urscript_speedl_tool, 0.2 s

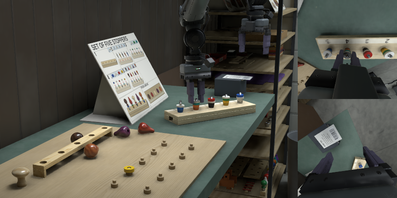R 413 237 1811, 0 100 0, 76 0 -65, 94. L 160 370 1535, 4 100 -7, 96 -2 29, 26. Base. Camera 439, 0 23 97, 100 1 0

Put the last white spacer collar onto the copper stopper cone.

speedl(in_tool([0.000, 0.000, 0.000, 0.00, 0.00, 0.00]), a=5) # right
rq_move(0) # right
speedl(in_tool([0.001, 0.000, 0.002, 0.01, -0.05, 0.00]), a=5) # left
rq_move(153) # left
set_base([0.000, 0.000, 0.00])
